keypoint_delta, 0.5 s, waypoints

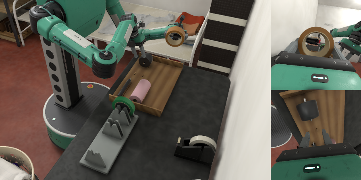R 48 873 1247, 32 94 -14, 83 -35 -44, 42. L 244 783 1314, -23 -34 -91, -97 0 24, 103. Camera 992, 2 67 74, 100 -3 0

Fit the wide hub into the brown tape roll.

R506526522499500497504500508 L500499500509501499490501503
